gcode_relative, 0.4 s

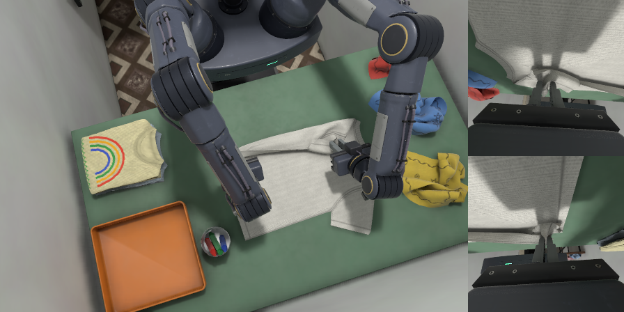R 418 -133 41, -71 0 -71, 1 -100 0, 4. L 469 162 42, -67 -1 -74, 1 -100 0, 15. Base. Camera 653 -196 984, -24 7 -97, 29 96 0

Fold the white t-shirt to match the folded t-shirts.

T1 G91 G1 X5.4 Y-0.7 Z1.7 A0.0 B0.0 C0.0 S29.6
T2 G91 G1 X6.6 Y0.2 Z1.8 A0.0 B0.0 C0.0 S30.0
